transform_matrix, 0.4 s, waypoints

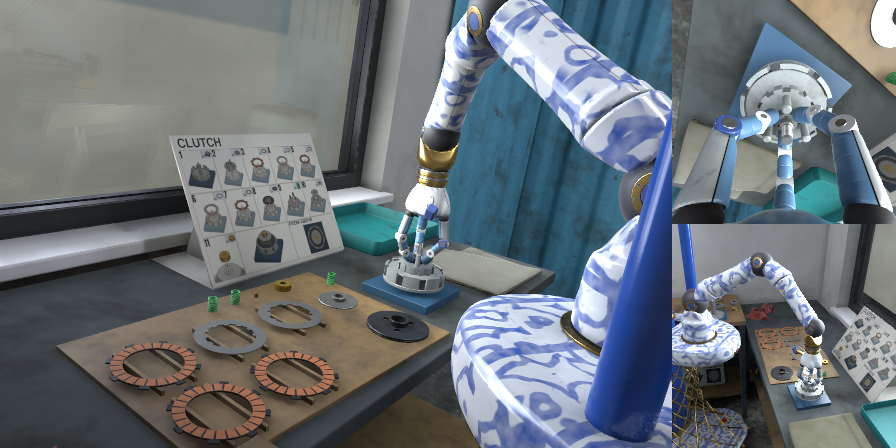R 593 -27 87, 1 -1 -100, 83 56 0, 20, tips 0 -15 146, 17 10 146, -15 10 146. Base. Camera -345 534 426, 90 -36 -27, -33 -93 13
matrix: -0.564 0.826 0.009 0.593 0.826 0.564 -0.008 -0.027 -0.012 0.003 -1.000 0.087; gripper: 0.020; thumb: 0.000 -0.015 0.146; index: 0.017 0.010 0.146; middle: -0.015 0.010 0.146
base: 0.000 0.000 0.000

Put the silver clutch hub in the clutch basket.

matrix: -0.564 0.826 0.010 0.593 0.826 0.564 -0.008 -0.027 -0.012 0.004 -1.000 0.077; gripper: 0.006; thumb: 0.000 -0.001 0.138; index: -0.006 -0.001 0.133; middle: 0.007 0.000 0.133
